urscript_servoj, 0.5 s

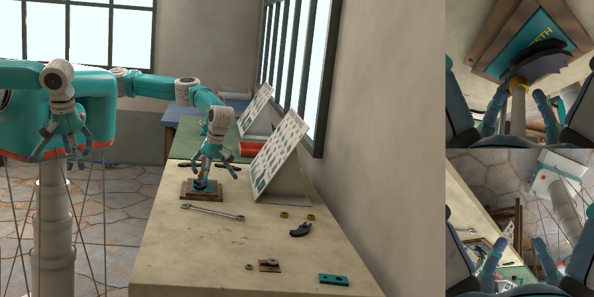R joints 91 75 -77 90 -60 88 60, 475 -315 206, -8 27 -96, -89 41 19, 118, tips 0 -98 106, 99 0 106, 0 33 123, -33 0 124. L joints 89 30 -85 50 -76 97 -24, 552 189 71, -26 9 -96, 48 -85 -20, 117, tips 0 97 106, 99 0 106, 0 -33 124, -33 0 123. Torso joints 426. Base. Camera 1460 -1147 549, -52 82 -23, 83 55 8
servoj([1.5936, 1.3140, -1.3525, 1.5738, -1.0456, 1.5291, 1.0553]) # right
rq_move(17) # right
set_thumb([0.000, -0.098, 0.106]) # right
set_index([0.099, 0.000, 0.106]) # right
set_middle([0.000, 0.033, 0.123]) # right
set_ring([-0.033, 0.000, 0.124]) # right
servoj([1.5609, 0.5249, -1.4848, 0.8644, -1.3270, 1.6869, -0.4102]) # left
rq_move(19) # left
set_thumb([0.000, 0.097, 0.106]) # left
set_index([0.099, 0.000, 0.106]) # left
set_middle([0.000, -0.033, 0.124]) # left
set_ring([-0.033, 0.000, 0.123]) # left
set_torso([0.426])
set_base([0.000, 0.000, 0.0000])

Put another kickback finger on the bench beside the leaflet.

set_middle([0.000, 0.033, 0.124]) # right
servoj([1.6364, 0.5549, -1.4603, 0.8729, -1.2955, 1.7692, -0.4026]) # left
rq_move(84) # left
set_thumb([0.000, 0.059, 0.123]) # left
set_index([0.057, 0.000, 0.123]) # left
set_middle([0.000, -0.038, 0.124]) # left
set_ring([-0.039, 0.000, 0.123]) # left
set_base([0.000, 0.000, 0.0002])
